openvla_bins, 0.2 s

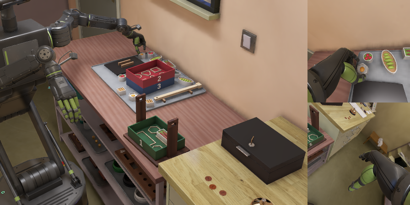R -313 32 1504, -1 85 53, 65 41 -64, 96, tips 15 -12 123, 21 106 124, 4 106 125, -13 107 122, -28 104 102. L -75 -322 2473, 24 89 40, -49 46 -73, 32, tips 15 -14 124, 15 -79 125, 6 -44 74, -10 -40 66, -21 -39 60. Base. Camera 1108, 0 -84 -54

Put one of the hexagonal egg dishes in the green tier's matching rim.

128 128 128 128 128 128 255 128 128 128 128 128 128 128 128 128 128 128 128 128 128 128 129 138 134 128 128 128 86 128 128 128 128 128 128 128 128 128 128 128 128 128 128 128 128 128 128
